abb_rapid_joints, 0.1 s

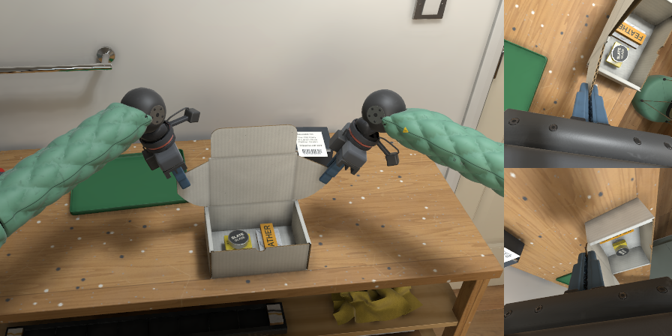R joints 110 43 -99 86 -61 71 -34, 893 -175 167, 13 45 -88, -97 26 -1, 2. L joints 112 37 -100 83 117 -78 -32, 897 144 178, 9 -33 -94, -97 -23 -1, 2. Torso joints 460. Base. Camera -47 155 952, 78 -13 -62, -14 -99 3
T_ROB_R: MoveAbsJ [110.4,42.7,-99.1,86.5,-61.1,71.4,-33.8], vmax, fine, tool0;
T_ROB_R: g_MoveTo 2.4;
T_ROB_L: MoveAbsJ [112.2,37.3,-100.1,83.4,116.8,-77.7,-31.8], vmax, fine, tool0;
T_ROB_L: g_MoveTo 2.4;
Set_torso [459.6];
Set_base [0.0,0.0,0.0];

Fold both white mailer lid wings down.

T_ROB_R: MoveAbsJ [113.1,43.9,-101.9,91.4,-65.4,66.9,-19.1], vmax, fine, tool0;
T_ROB_R: g_MoveTo 0.1;
T_ROB_L: MoveAbsJ [114.3,38.2,-102.4,87.1,114.4,-74.4,-18.1], vmax, fine, tool0;
T_ROB_L: g_MoveTo 0.0;
Set_base [-0.2,0.2,0.0];
